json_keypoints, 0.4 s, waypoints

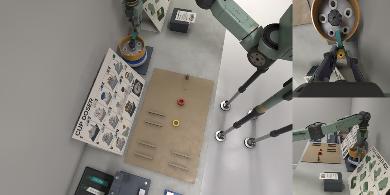R 853 -35 190, 0 0 -100, 99 -13 0, 25. Base. Camera 533 628 961, 17 -35 -92, -95 -30 -7
{"arm": {"points": [853.2, -35.3, 309.7, 831.0, -32.3, 189.6, 876.0, -38.3, 189.7]}, "base": [0.0, 0.0, 0.000]}

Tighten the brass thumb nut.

{"arm": {"points": [853.4, -35.1, 309.7, 845.1, -19.0, 189.6, 861.9, -51.6, 189.7]}, "base": [-0.1, -1.1, 0.000]}
